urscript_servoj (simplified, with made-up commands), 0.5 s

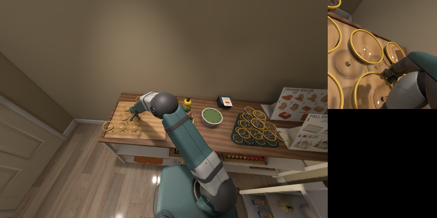R joints -44 53 86 3 -8, 532 468 111, 6 -6 -100, 64 77 0, 77, tips 15 0 126, 21 94 128, 4 91 126. Torso joints 671. Base. Camera 16 181 858, 63 6 -77, 10 -100 0
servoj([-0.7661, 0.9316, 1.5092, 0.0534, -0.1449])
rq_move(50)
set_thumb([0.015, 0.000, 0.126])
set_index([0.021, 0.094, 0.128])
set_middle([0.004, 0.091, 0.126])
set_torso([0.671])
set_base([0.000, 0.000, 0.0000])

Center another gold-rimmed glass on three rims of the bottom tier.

servoj([-0.7630, 0.8040, 1.5361, 0.1544, -0.1441])
rq_move(90)
set_thumb([0.015, 0.013, 0.127])
set_index([0.021, 0.090, 0.128])
set_middle([0.004, 0.081, 0.125])
set_base([0.000, 0.000, -0.0002])
